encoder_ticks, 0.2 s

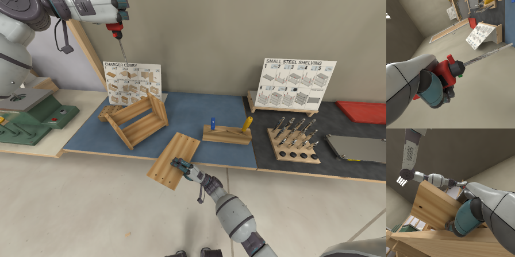R joints 13 13 -24 91 -26 60 40, 493 66 784, 51 86 -2, 0 2 100, 11, tips 20 40 153, 25 71 154, 6 71 154. L joints 88 56 -43 105 -68 33 72, 817 175 1349, 93 -35 -10, 34 94 -11, 0, tips 13 -56 140, 27 -38 131, 8 -44 97. Torso joints 473. Base. Head -5 50. Camera 197 -7 1429, 64 -6 -77, -9 -100 0
2201,2194,1780,3087,1756,2728,2505,11,20,40,153,25,71,154,6,71,154,3054,2683,1563,3244,1277,2421,2871,0,13,-56,140,27,-38,131,8,-44,97,473,0,0,2048,1990,2618

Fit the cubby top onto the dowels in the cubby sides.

2195,2202,1779,3124,1756,2701,2516,0,25,78,136,29,44,142,6,58,148,3058,2685,1560,3244,1275,2424,2878,0,17,-75,133,27,-35,128,9,-39,93,473,0,0,2048,1990,2618
